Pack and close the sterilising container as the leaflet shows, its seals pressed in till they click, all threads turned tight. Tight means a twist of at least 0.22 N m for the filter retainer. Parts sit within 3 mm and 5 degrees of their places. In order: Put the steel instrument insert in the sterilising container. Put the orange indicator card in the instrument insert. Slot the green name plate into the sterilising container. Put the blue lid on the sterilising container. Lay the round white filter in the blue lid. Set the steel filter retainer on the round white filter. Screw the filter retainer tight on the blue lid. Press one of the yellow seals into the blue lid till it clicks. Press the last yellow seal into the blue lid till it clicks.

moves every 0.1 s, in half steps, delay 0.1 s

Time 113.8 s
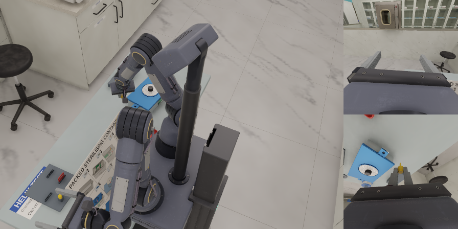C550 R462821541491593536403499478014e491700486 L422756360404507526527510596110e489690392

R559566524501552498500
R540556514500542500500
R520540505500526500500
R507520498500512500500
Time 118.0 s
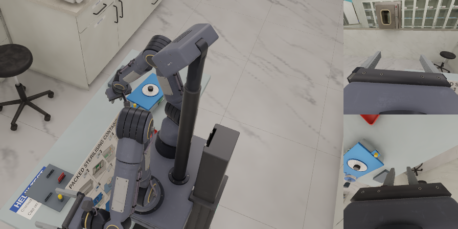C550 R452810522478592531418500442032e505694478 L422756360404507526527510596110e489690392

R423482415499440502500
R425490411499438502500
R430498408499438502500
R434504403499438502500
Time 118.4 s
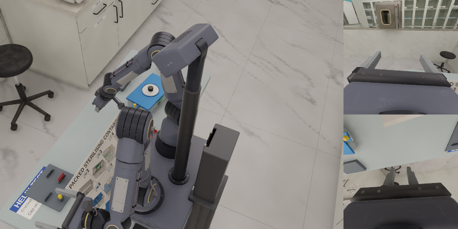C550 R436806504466592519453500412032e506693482 L422756360404507526527510596110e489690392

R441510402499440502500
R442516398499438502500
R448520398498438499500
R453524397498436499500
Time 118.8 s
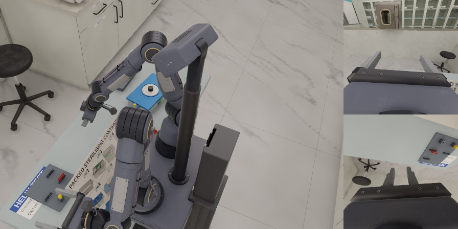C550 R422808483461592502496501400032e498697486 L422756360404507526527510596110e489690392

R458528399497438501500
R463532397499440502500
R468538394499438502500
R473542398497438501500
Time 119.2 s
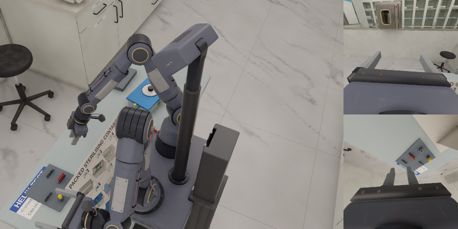C550 R412814461464592484542500409032e484704490 L421756360404507526527510596110e489690392

R475546399497438501500
R480548402500440500500
R484554404500440500500
R488560405497438501500
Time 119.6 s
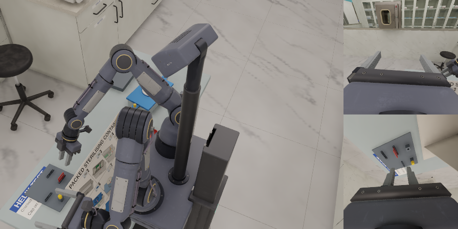C550 R406824439475592469578500437032e469718492 L421756360404507526527510596110e489690392

R492564419497442501500
R496566431497448501500
R499554453499464502500
R500538475500480500500
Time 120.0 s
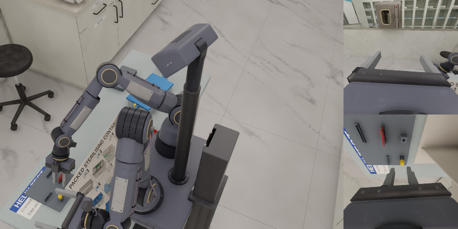C550 R404837421490591461597500476032e455738489 L421756360404507526527510596110e489690392

R501516490
R503504499
R502500501499500502500
hold
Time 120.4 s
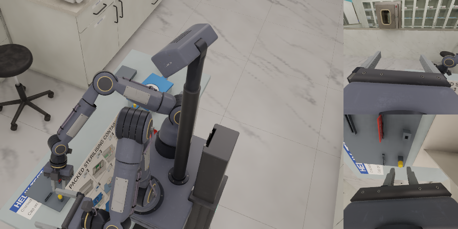C550 R403842417494591460599500485032e452744487 L421756360404507526527510596110e489690392

hold
hold
R502516494
R500532487
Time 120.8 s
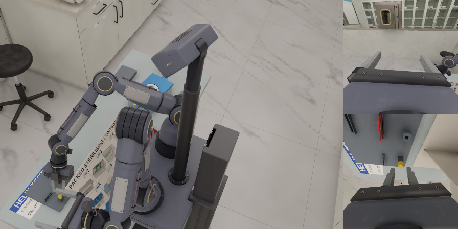C550 R403843417494591460599500485032e452744487 L421756360404507526527510596110e489690392

R499536485
R500532487
R500518494
R501504498
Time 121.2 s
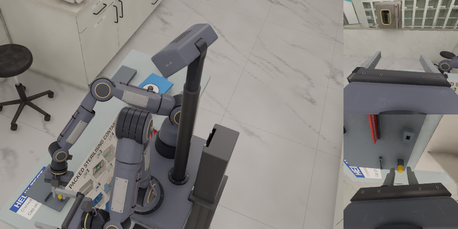C550 R403851414494591460599500485032e450749484 L421756360404507526527510596110e489690392

hold
R504498501500500500468
hold
hold
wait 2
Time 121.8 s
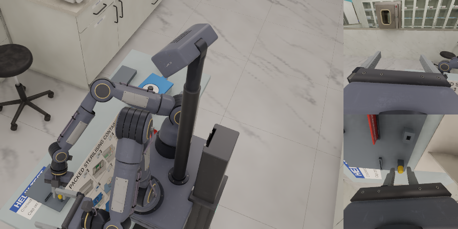C550 R403851414494591460599500485026e449750483 L421756360404507526527510596110e489690392

hold
hold
hold
R502484501
R502468501
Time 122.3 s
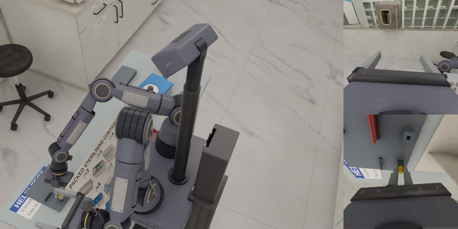C550 R403851414494591460599500485014e449750483 L421756360404507526527510596110e489690392

R503454503
R507450511
R513438536
R522434565500502500500
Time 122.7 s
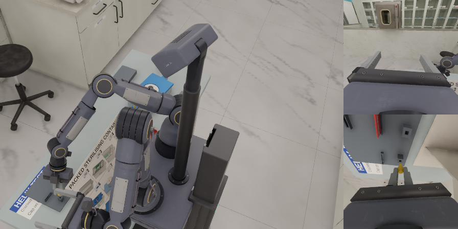C550 R403842415494591460599500485014e452744485 L421756360404507526527510596110e489690392

R527440587500510500500
R532452598500522500500
R533462602501534498500
R534470600501540498500
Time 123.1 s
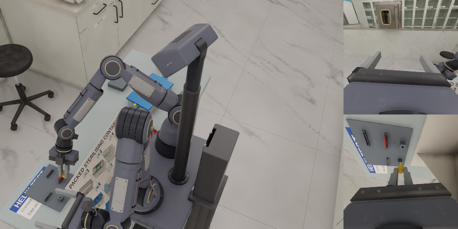C550 R408830432490591461597501476014e460730499 L421756360404507526527510596110e489690392

R535474603500544500500
R536476605500546500500
R537478603500544500500
R538480606500546500500
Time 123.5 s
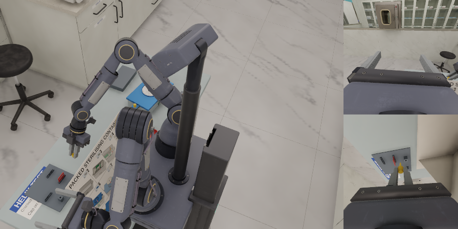C550 R415824454478591466585500447014e474717508 L421756360404507526527510596110e489690392

R540482605501546498500
R542484605501544498500
R543486603500544500500
R546486607500546500500
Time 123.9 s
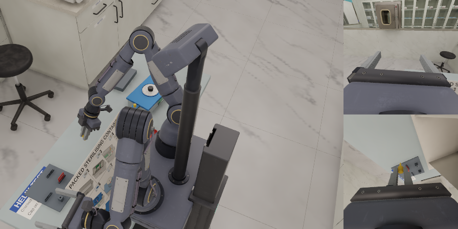C550 R424820477469592475562500422014e489708513 L421756360404507526527510596110e489690392

R549488605500546500500
R549490603501546498500
R551490604503546499500
R552492602502544501500
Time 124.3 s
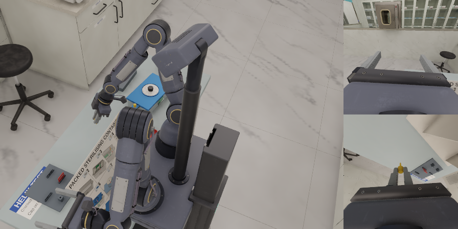C550 R434818500462591487531499405014e503702516 L421756360404507526527510596110e489690392

R554492601500544500500
R556494602500546500500
R558494602501546498500
R561496601501546498500
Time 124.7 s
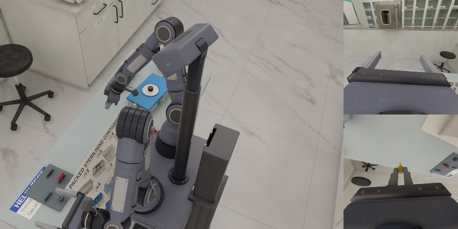C550 R445817521459591500499499400014e514699516 L422755360404507526527510596110e489690392

R561496599503546499500
R563498600502546501500
R563498595500544500500
R568500597500546500500
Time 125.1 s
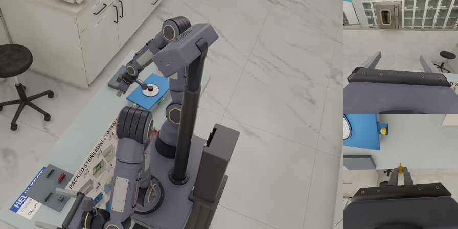C550 R458816543462592514465500406014e521698516 L422755360404507526527510596110e489690392

R569502595501546498500
R570504592503544499500
R573504590502546501500
R575506589500546500500
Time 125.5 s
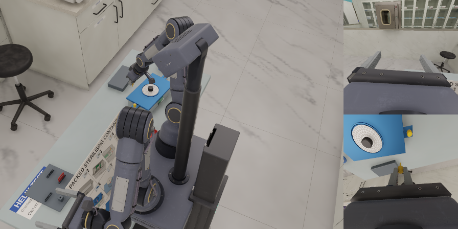C550 R472817563470592526436500423014e523699518 L422755360404507526527510596110e489690392

R576510587500546500500
R579512586501546498500
R579516584501546498500
R579520580502544501500
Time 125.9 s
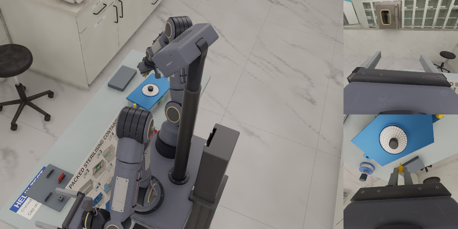C550 R489819583480592534413500450014e522701522 L422755360404507526527510596110e489690392

R582528576502544501500
R583536573500546500500
R572548561500544500500
R560556548501540498500
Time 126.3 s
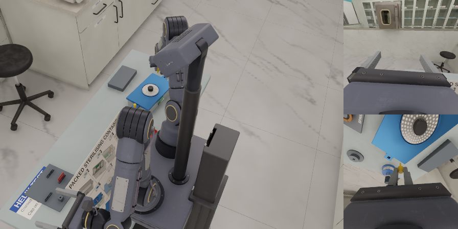C550 R506825599492592539402500481014e519708531 L422755360404507526527510596110e489690392

R537550527503528499500
R515536511502518501500
R504518499500510500500
hold
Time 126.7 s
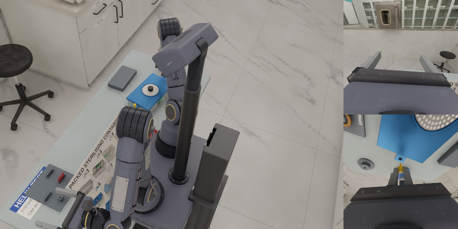C550 R515836607502592540400500504014e513716540 L422755361404507526527510596110e489690392

R501498498
hold
hold
hold
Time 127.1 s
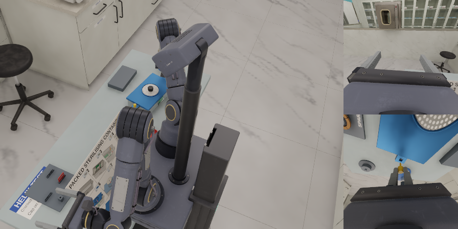C550 R515836607503592540400500506014e512717540 L422755360404507526527510596110e489690392

hold
R499498497
R499498496
R499498496
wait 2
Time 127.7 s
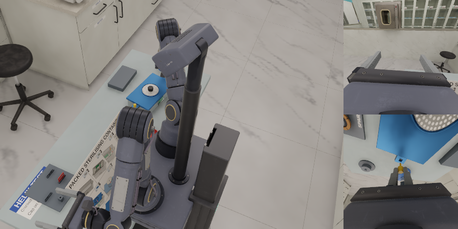C550 R514836606503592540400500506014e512717540 L422755360404507526527510596110e489690392

R501508496
R499518496
R499520497
R501518498
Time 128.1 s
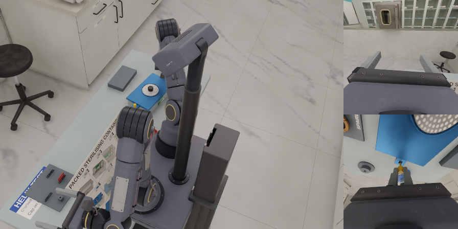C550 R514839606503592540400500506014e512718541 L422755360404507526527510596110e489690392

R503518499
R501518498
R501520498
R501520498
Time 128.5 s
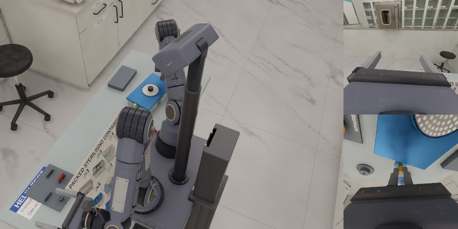C550 R514842606503592540400500506014e512720543 L422755360404507526527510596110e489690392

R501522498
R501526498
hold
R501522498
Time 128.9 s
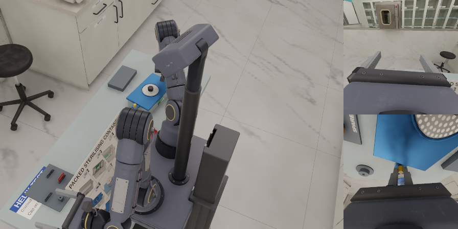C550 R514843606503591541400500506014e511722544 L422756360404507526527510596110e489690392

hold
hold
R501508498
R501500498498500499510
hold
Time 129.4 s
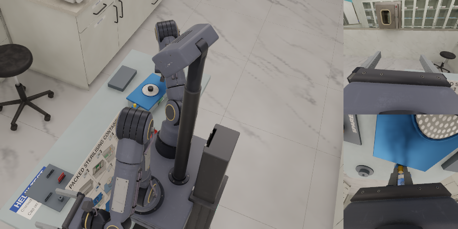C550 R514844606503591541400500506014e511722544 L422756360404507526527510596110e489690392

R501498498
hold
hold
hold
